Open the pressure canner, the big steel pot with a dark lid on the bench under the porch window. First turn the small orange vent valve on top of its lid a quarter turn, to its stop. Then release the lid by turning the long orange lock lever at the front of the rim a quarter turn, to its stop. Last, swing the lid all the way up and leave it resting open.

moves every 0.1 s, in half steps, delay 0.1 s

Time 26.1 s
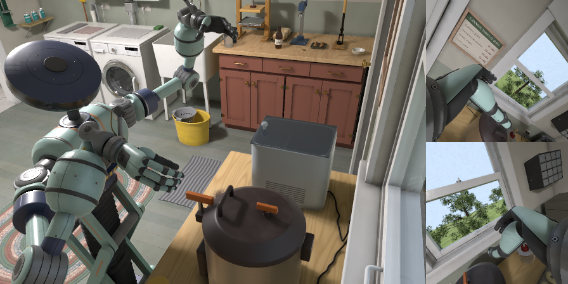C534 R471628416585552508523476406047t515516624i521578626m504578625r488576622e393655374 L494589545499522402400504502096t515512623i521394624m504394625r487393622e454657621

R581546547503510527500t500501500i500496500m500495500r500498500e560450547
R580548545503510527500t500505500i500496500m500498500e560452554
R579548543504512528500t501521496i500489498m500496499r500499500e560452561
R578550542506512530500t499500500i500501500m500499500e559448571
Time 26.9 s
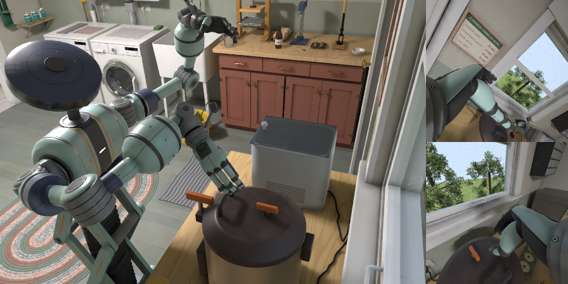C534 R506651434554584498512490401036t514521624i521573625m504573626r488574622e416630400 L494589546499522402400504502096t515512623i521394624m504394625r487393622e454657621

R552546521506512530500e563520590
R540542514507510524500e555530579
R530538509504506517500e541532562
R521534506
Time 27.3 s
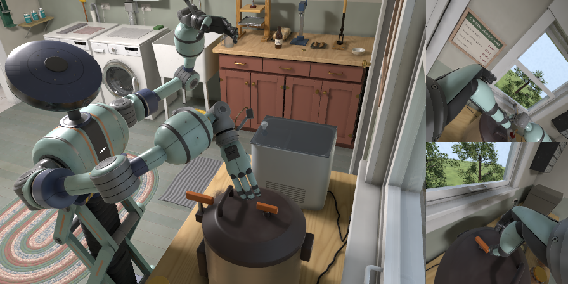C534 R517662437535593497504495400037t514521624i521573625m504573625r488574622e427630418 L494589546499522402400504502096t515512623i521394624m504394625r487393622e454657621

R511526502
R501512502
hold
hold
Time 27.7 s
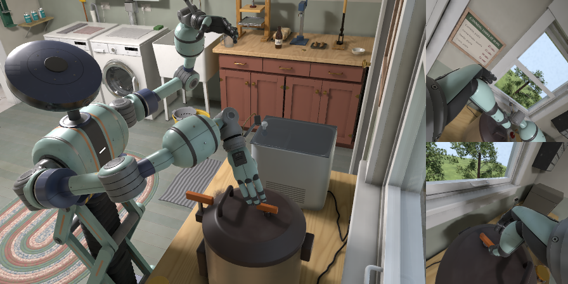C534 R520666437534594497504495400037t514521624i521573625m504573625r488574622e430633421 L494589545499522402400504502096t515512623i521394624m504394625r487393622e454657621

hold
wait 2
R491498501
hold
hold
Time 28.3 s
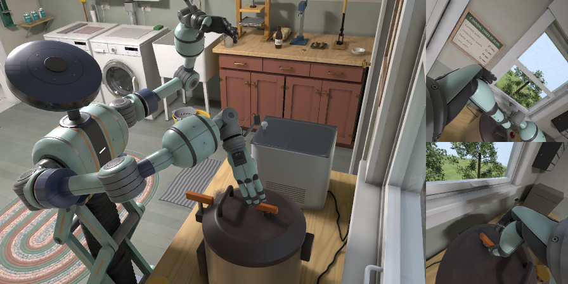C534 R520666437534594497504495400037t514521624i521573625m504573625r488574622e430633421 L494589546499522402400504502096t515512623i521394624m504394625r487393622e454657621

hold
R508504497
R518510491
R518524491
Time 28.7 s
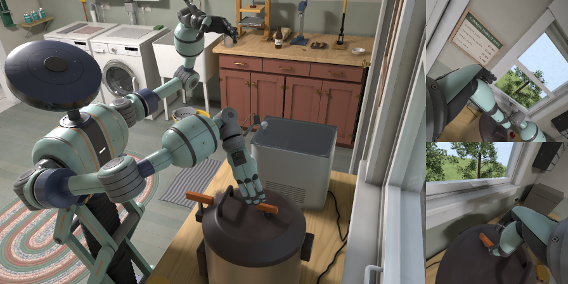C534 R521666437534594497504495400037t514521624i521573625m504573625r488574622e430633421 L494589546499522402400504502096t515512623i521394624m504394625r487393622e454657621

R512534492
R502542496
R497542499
R496534501
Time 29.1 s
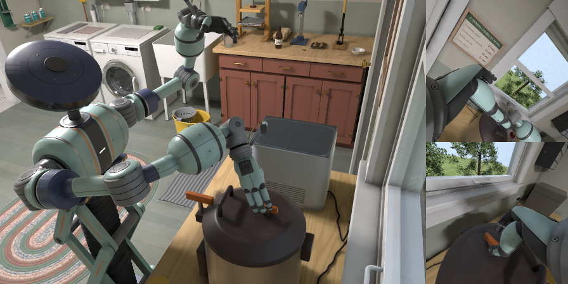C534 R524674435534594497504495400037t514521624i521573625m504573625r488574622e432637422 L494589546499522402400504502096t515512623i521394624m504394625r487393622e454657621

R494522502500496500500
R494510502491474501500e498508489
R496502501481446501500e487500466
R496498501474424501500
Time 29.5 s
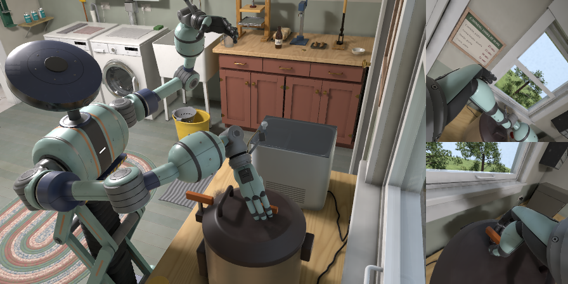C534 R524679435534594497513492401037t514521624i521573625m504573625r488574622e431640418 L494589546499522402400504502096t515512623i521394624m504394625r487393622e454657621

R494498499471412503500
R494500499466406503500e461508435
R495500503466402503500
R496498505466402503500e462516446
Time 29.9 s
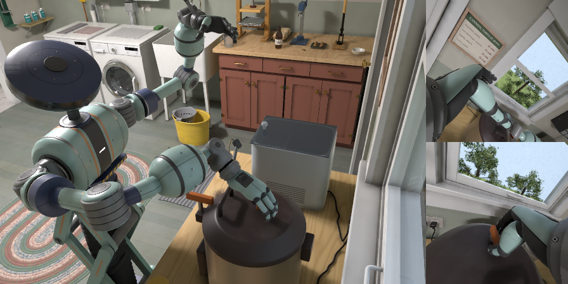C534 R524679435534594497569473432039t517520625i520574625m504573625r488574622e422638402 L494589545499522402400504502096t515512623i521394624m504394625r487393622e454657621

R497498507469408501500i502497500e471508464
R491498511477428501500t496499500
R481498515484450501500t495499500i502495499
R478498517488460501500t495498500i502493499e498510494
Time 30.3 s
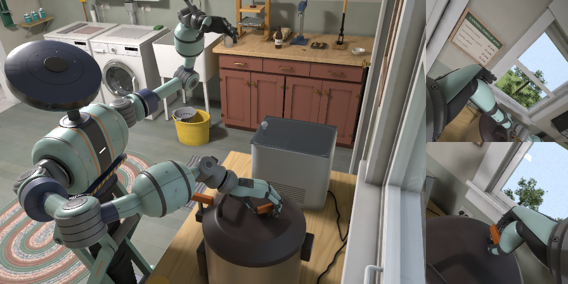C534 R524679434534594497594466494038t517522624i520577626m504573625r488574622e412638392 L494589545499522402400504502096t515512623i521394624m504394625r487393622e454657621

R476498518488462501500t497497500i502490499e501508497
R474498515488464501500t500501500i501495499m500499500r500497500e502508499
R474498512490468499500t502508499i501493499m500498500
R481498511494480499500t503515497i501488498m500496499
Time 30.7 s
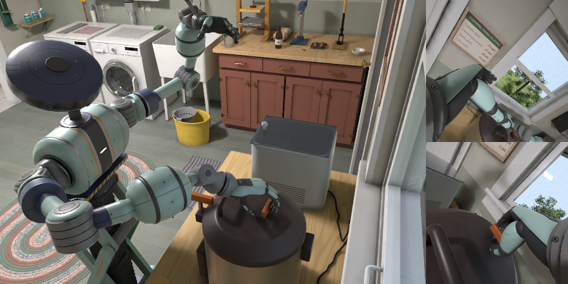C534 R522679435534594497592468523040t513523624i520582626m504573625r488573622e409637389 L495589545499522402400504502096t515512623i521394624m504394625r487393622e454657621

Rt503521494i502480498m500493498
Rm500493498
Rt499484503i501488500m500501500r500503500
R482496512501500502500t498476506i502489500m500504501r500504500 L485498503t500499501i500501501m500502500r500502500
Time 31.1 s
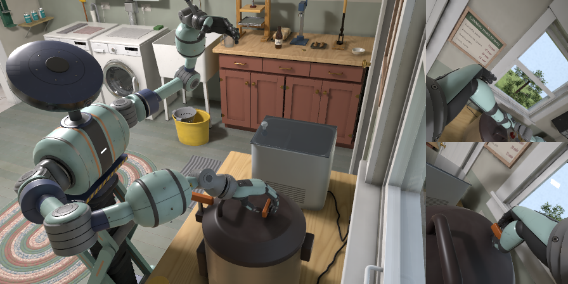C534 R522679435535594497590468531019t517543619i519583625m504571625r488571622e408638388 L495589545499522402400503502096t515512623i521394624m504394625r487393622e454657621

R496494505504508499500m500505501r500504500 L479512483504498499500t500495501i500505501m500505500r500505500
R513486498507516500500t500491501i502486499m500504500 L476532461508494502500t500492501i500508501m500508500r500508500
R508468494506516498500i502487499m500501500 L473550441514492503500t500490501i500509501m500510500r500510500
R493450493503510498500i501491499 L474562428518490505500t500490500i500510500m500511500r500511500
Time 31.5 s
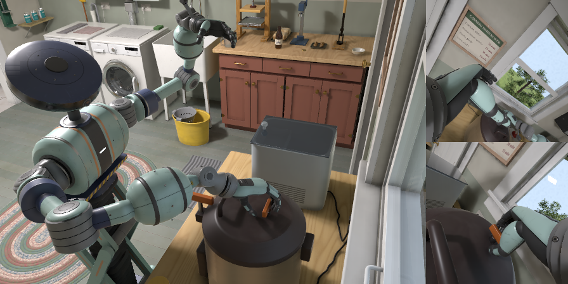C534 R523678435534594497592468524041t515520625i520576626m504576626r488575622e410638389 L493593541501525403400503500093t515507624i521400625m504399625r488398622e454657621

R469438482503508498500i501497499e490480499 L473566420518490505500t500490500i500510500m500511500r500511500
R448434469503508498500i500504500 L470566419518490505500t500489500i500511500m500511500r500511500
R427444459503510498500i500507501 L470566419521490506500t500489500i500510500m500511500r500510500
R418460456505510497500 L468566420521490506500t500495500i500502500m500501500r500505500
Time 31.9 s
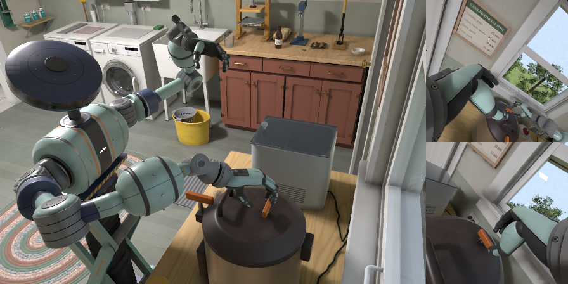C534 R518666431536593497592465517039t515519624i521569625m504576626r488575622e404632387 L488608524508538408400500492066t515494624i521413626m504413625r488412622e458656617

R415478451503508498500 L471568421521488506500t501482498i500508499m500504499r500505500
R415492448503508498500e437514463 L473568420522488507500t500499500i500502500m500503500r500502500
R416500450503508498500 L476568420523488506500t500501500i500501500m500501500r500502500
R415508451502506499500 L474568421523488506500t499505500i500500501m500502500r500501500e541476406
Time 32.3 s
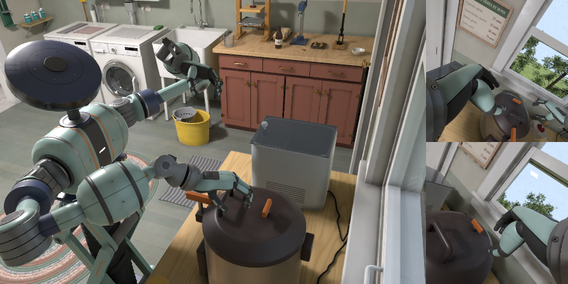C534 R501660420538592498592462509041t515519624i521575626m504576626r488575622e386633377 L483624507513553416402497482045t516480624i521421625m504419625r488420622e468652603

R416516453503506498500 L472568422524486508500t500501500i500501500m500502500e528460416
R419522453504508499500 L474568421527486508500e517444417
R427526459504508499500 L475570423527484508500e507436413
R442528467502506499500 L478572423529484507500e498432407
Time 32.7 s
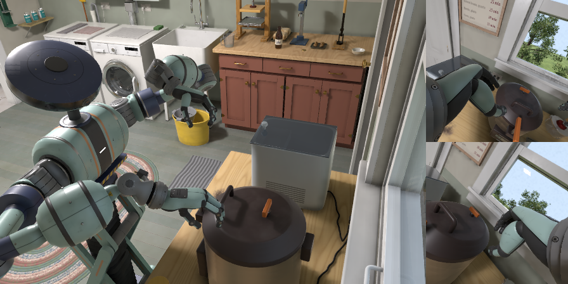C534 R483663409540592498592460503041t515519624i521575626m504576626r488575622e367640369 L478640489518569430404496471049t515485624i521421626m504421625r488420622e474640584

R458526477502504499500 L480572427530484509500e488432400
R471522486502504499500 L482570430531482511500e481436392
R486512493 L486566435533482509500e473442391
L488560443532482508500e465450393
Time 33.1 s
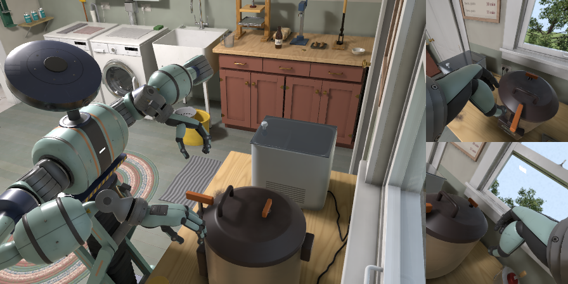C534 R473669403541591498591459499041t515519624i521575626m504576626r488575622e355647366 L475657473521584450409498458049t515485624i521421625m504421625r488420622e471623562

R497498502 L490550456527484508500e474478407
L491540465522488507500e482496423
L495534474512494504500e489502447
L497528481e498510468
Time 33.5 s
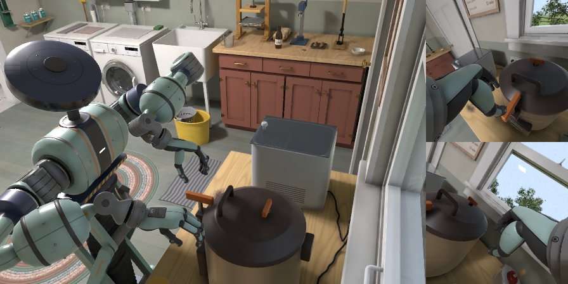C534 R473670402541591497591459498041t515519624i521575626m504576626r488575622e355648366 L473671462521594473415504447049t515485624i521421625m504421625r488420622e462614539

L496516491e506516484
L496506498e509516492
hold
hold
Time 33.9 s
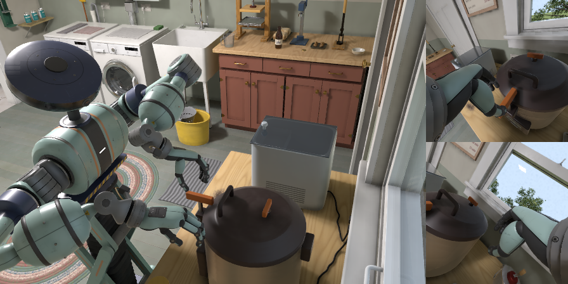C534 R473670403541591497591459499041t515519624i521575626m504576626r488575622e355648366 L473674460521594473415504447049t515485624i521421625m504421625r488420622e462614537

hold
hold
L494496502
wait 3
L503510493
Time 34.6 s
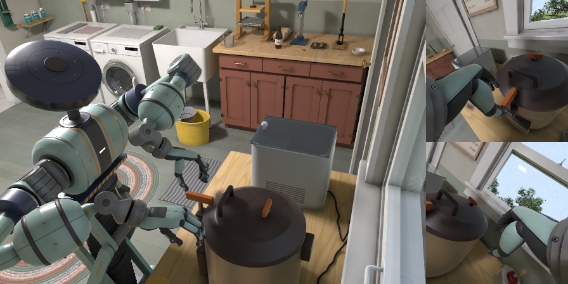C534 R473670403541591497591459499041t515519624i521575626m504576626r488575622e355648366 L473673460521594473415504447049t515485624i521421625m504421625r488420622e462614537

L509522484
L507536486
L503544491
L499540496
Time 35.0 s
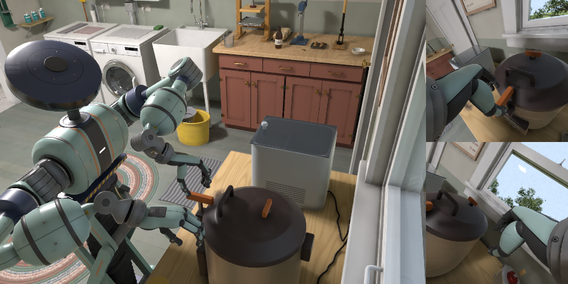C534 R473670403541591497591459499041t515519624i521575626m504576626r488575622e355648366 L475678458521594473415504447049t515485624i521421625m504421625r488420622e463617535

L497526499499504498500
L496512501504526492500
L497502502510550486500e509500528
L497498502516570480500
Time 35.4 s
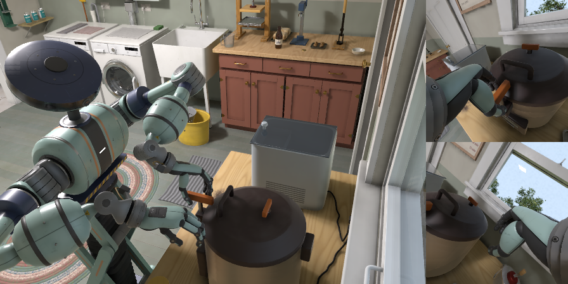C534 R473670402541591498591459499041t515519624i521575626m504576626r488575622e355648366 L475685457521594473409508459049t515485624i521421625m504421625r488420622e465619536

L497496502518584476500
L497498502519592475500e520506578
L496498501520598472500t497500500
L493498500522602471500t495500500e520520592
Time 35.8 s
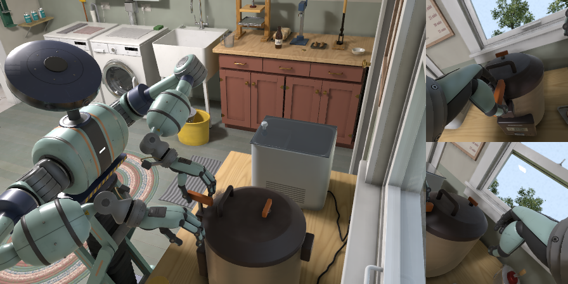C534 R473670403541591497591459499041t515519624i521575626m504576626r488575622e355647366 L476685457520594473407527524050t519485624i519420625m504421625r488420622e467618552

L492498498520600472500t494500500i502502500
L490496499517598472500t493500500i503504500e507516575
L490498499518594473500t492500500e493498550
L489498498516584477500t495500500i503503500e482476519
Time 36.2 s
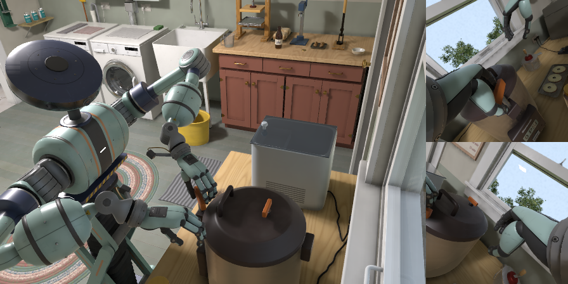C534 R473670403541591497591459499041t515519624i521575626m504576626r488575622e355647366 L476685457521594474446533577050t519485624i518418626m504421625r488420622e468619566

L486498500514572481500t497498500i503501500e466450484
L486500500512558485500t498493499i503503500m500502500e448426451
L484500498508544490500t498489499i503506500m500503500e435418423
L486500500504530492500t498488498i503507499e445436424
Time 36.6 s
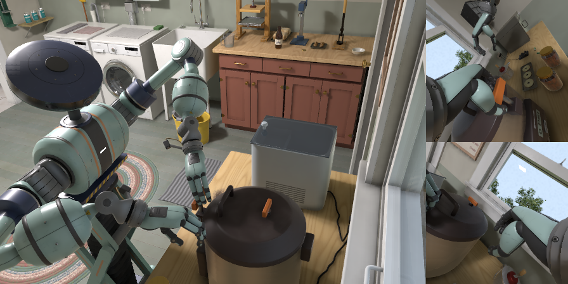C534 R473670403541591497591459499041t515519624i521575626m504576626r488575622e355648366 L476685457521594473498528596050t518484625i518417625m504422625r488420622e460609568

L483500499t495490499i504507500e468466442
Lt493493499e487486456
R493496504500500500500 Lt492495499i505506500m501500500e492492459
Lt492497499i505504500m500499500e493494461
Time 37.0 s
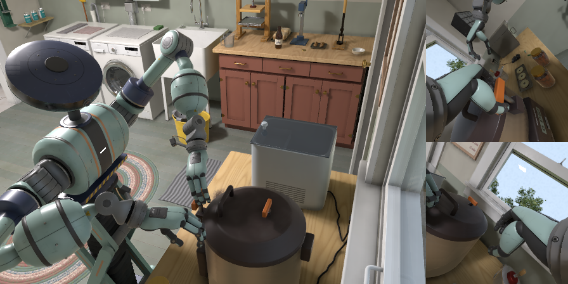C534 R473670402541591498591459498041t515519624i521575626m504576626r488575622e355648366 L477685457521594473510525596048t524483625i516416625m504424625r488420622e454601563

Le494494463
L489500502500500500500
L489500502t492497500
hold
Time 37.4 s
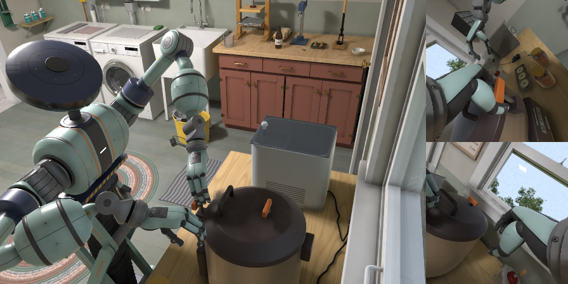C534 R473670402541591498591459498041t515519624i521575626m504576626r488575622e355647366 L477685458521594473509526596049t524483624i516416625m503422625r488420622e454601563

hold
hold
L482504498499492503500i503505501
L479504497494478506500t492500500i503505500m501499500r500499500e567576528
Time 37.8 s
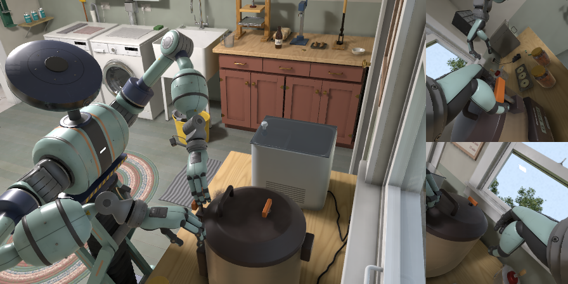C534 R473670402541591498591459498041t515519624i521575626m504576626r488575622e355647366 L477684457521594474507525596049t524483625i517416625m504422625r488420622e454601563

L482504498492468510500t493503500i503503500m500497500e571592527
L486504500490454514500t496503500m500497500r500498500e555580507
L487502499488438518500t497503500i503502500e543566488
L491492497485434517500t499502500e527540472
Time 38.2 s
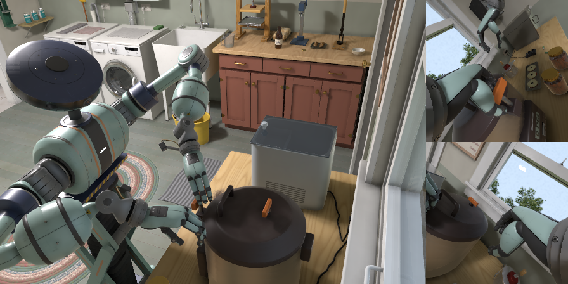C534 R473670403541591497591459499041t515519624i521575626m504576626r488575622e355647366 L476685458521594473476532592052t516486625i520418625m504420625r488419622e467618571

L496470498489452509500e507506474
L501452497495470503500e493484478
L505444497497474502500e487474480
L508442494496474501500e486472476
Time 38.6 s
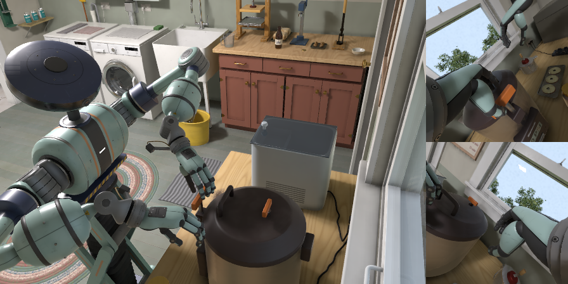C534 R473670403541591498591459498041t515519624i521575626m504576626r488575622e355648366 L476678457523594474445535576053t515487625i521419625m504419625r488419622e468619568

L512448489497474499500
L516458487497474499500
L517474489498478501500
L513484491498484501500
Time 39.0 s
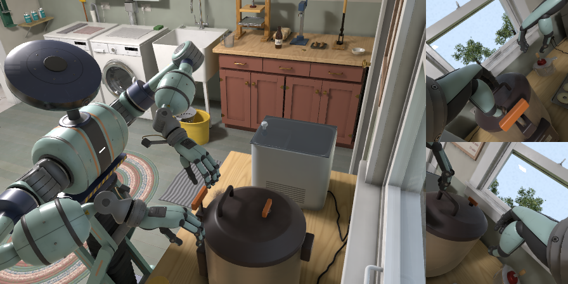C534 R473670402541591498591459498041t515519624i521575626m504576626r488575622e355647366 L480667454528593477430536561053t515487625i521419625m504419625r488419622e463611561

L505492497497492499500
hold
hold
hold
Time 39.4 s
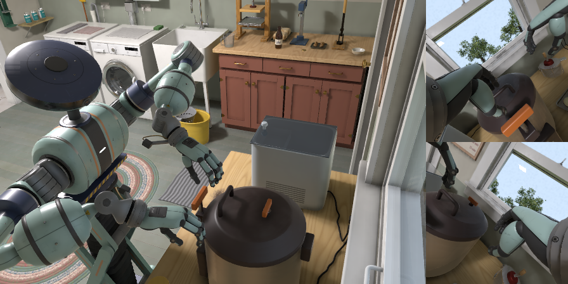C534 R473670403541591497591459498041t515519624i521575626m504576626r488575622e355647366 L481666454529593477428537558053t515487625i521419625m504419625r488419622e463611560

L513500491500494500500t500498500i500503500m500502500r500502500
L531502482500490500500t500495500i500505500m500505500r500505500
L539510476498488501500e512522461
L541520475498486501500t500495500i500505500m500505500r500505500
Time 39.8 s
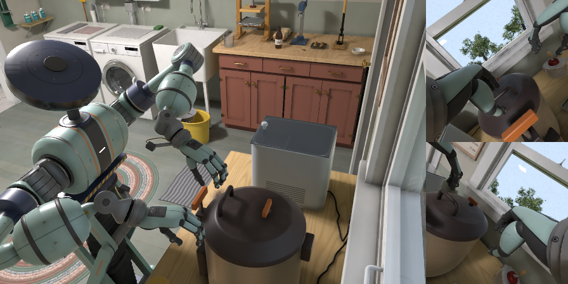C534 R473670403541591497591459498041t515519624i521575626m504576626r488575622e355647366 L486667451530593478425537555047t515484625i521423625m504423625r488422622e464612557

L536530478497484499500t500496500i500504500m500505500r500505500
L528536481497484499500t500496500i500504500m500505500r500505500
L518536491497488499500t500495500i500504500m500505500r500505500
L509528496497492499500t500495500i500504500m500505500r500505500
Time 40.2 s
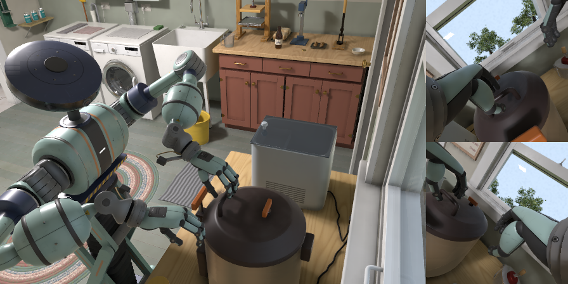C534 R473670403541591497591459498041t515519624i521575626m504576626r488575622e355648366 L494674446531593480419537545036t515480625i521428625m504429625r488428622e465616549

L503516498500494500500t500495500i500504500m500505500r500505500
L499510498t500495500i500504500m500505500r500505500
R496498501 Lt500495500i500504500m500505500r500505500
Lt500494499i500504500m500505500r500505500
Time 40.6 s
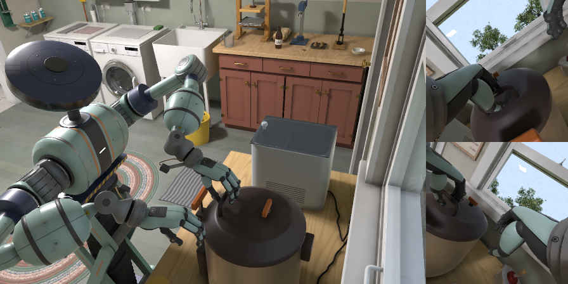C534 R473670403541591497591459498041t515519624i521575626m504576626r488575622e355648366 L495678446532593481417537542025t515473625i521433625m504435625r488434622e467618546

Lt500495500i500504500m500505500r500505500
L497498502t500495500i500504500m500505500r500505500
Lt500496500i500504500m500505500r500505500
Lt500495500i500504500m500505500r500505500
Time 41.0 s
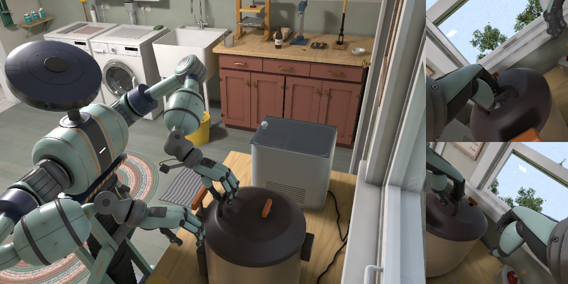C534 R473670403541591498591459498041t515519624i521575626m504576626r488575622e355648366 L495678446532593481417537542013t515467625i521438625m504441625r488440622e467618546

Lt500495500i500504500m500505500r500505500
Lt500495500i500505500m500505500r500505500
Lt500495500i500505500m500504500r500505500
Lt499495500i500505500m500503500
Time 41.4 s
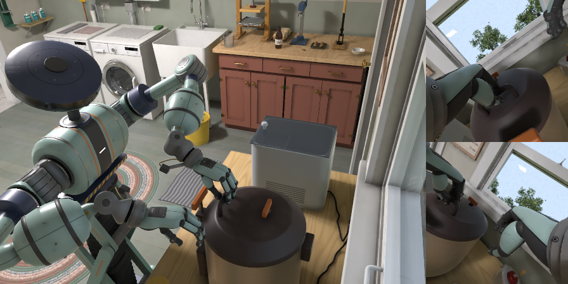C534 R473670403541591498591459498041t515519624i521575626m504576626r488575622e355648366 L495678446532593481417537542001t516462625i521443625m504447625r488446622e467618546

Lt500498500i500503500m500501500
Lt501484494i499508497m501504498r500503499
Lt504470485i499516492m501508495r501505498
Lt505461477i498522488m501510494r501507497
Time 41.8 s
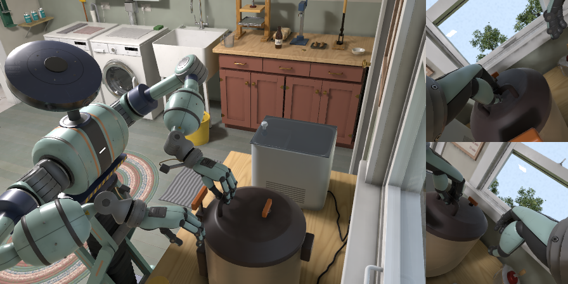C534 R473670402541591498591459498041t515519624i521575626m504576626r488575622e355648366 L495678446532593481417537542000t515459624i521446626m504450625r487448622e467618546

Lt505464478
Lt504465479m500509495
L497490499
L502480499r501505497e501502494
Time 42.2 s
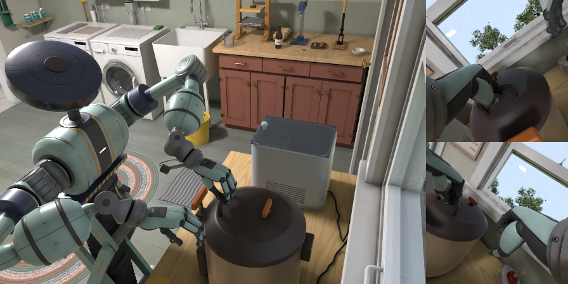C534 R473670403541591498591459498041t515519624i521575626m504576626r488575622e355648366 L495679446532593481417537542000t516456623i522447624m503453623r487450621e467619546

L508464497499500503500m502507496e498496497
L517440493
L527422489502498503500
L539412483503498505500
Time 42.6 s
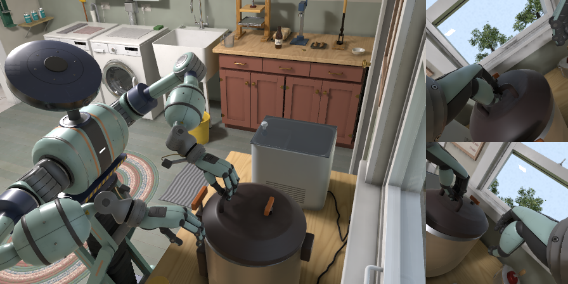C534 R473670403541591497591459498041t515519624i521575626m504576626r488575622e355647366 L498672445530594482417535543000t516457623i522448624m504454623r488451621e466616547

L549406480502500506500
L558408476502500506500e495504467
L564414474502500506500
L569420471502498503500
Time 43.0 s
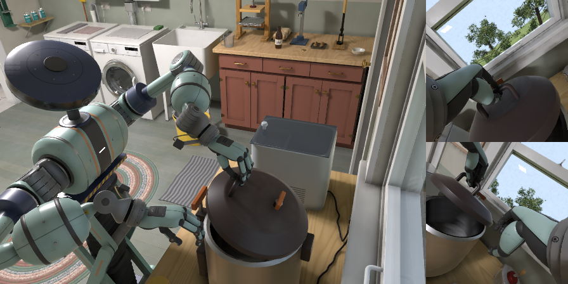C534 R473669403541591497591459498041t515519624i521575626m504576626r488575622e355647366 L507655440524596484415529544000t516456623i522447624m504454623r488451621e463614544

L572428471502498503500
L566442473501500504500
L558452478501500504500t505467481m501507495r501504498
L542464484501500502500
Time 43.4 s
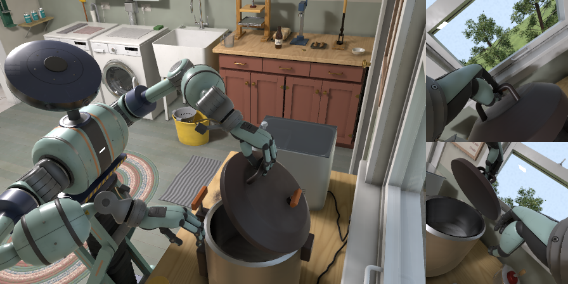C534 R473670403541591497591459498041t515519624i521575626m504576626r488575622e355647366 L522643434519597486413524544000t515455623i522448624m504454623r488451620e462617533

L528474491m500507496
L512482497m498505497r500503499
L501488502499500498500r500502499
Lt503467481m499506496
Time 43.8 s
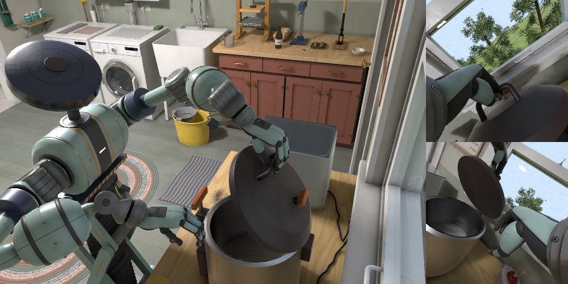C534 R473670403541591497591459498041t515519624i521575626m504576626r488575622e355647366 L527640432518597487413522544000t516455623i522448624m505455622r488452621e460620524

Lr501504498
R499500506 Lt503475487i498515493m500505497r501503499
R508504526 Lt500491496i499505498m498502499r500501500
R520508552 L495490503t499500500i499500500m498500500r500499500
